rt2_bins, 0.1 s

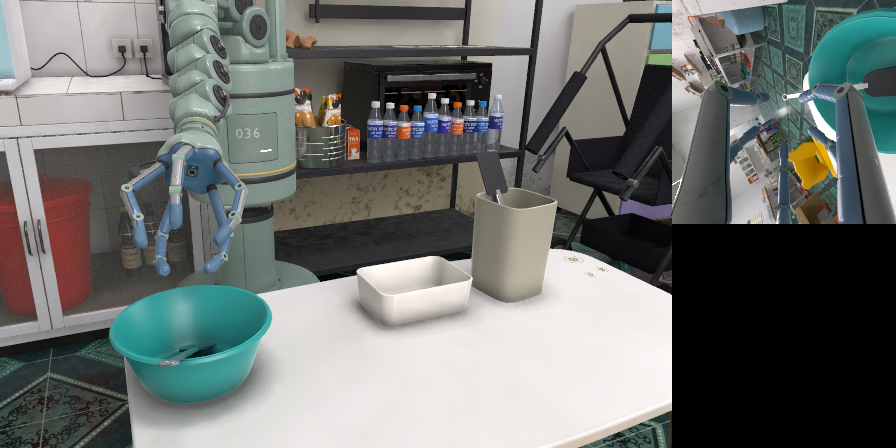R 814 -265 727, 85 -26 -45, 14 95 -27, 79, tips 0 -45 192, 43 -14 191, 27 37 191, -27 37 192, -44 -14 192. Camera 1454 -336 972, -87 37 -33, 39 92 1

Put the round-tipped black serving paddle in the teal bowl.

1 128 128 128 128 128 128 145 128 128 128 128 128 128 128 128 128 128 128 128 128 128 128
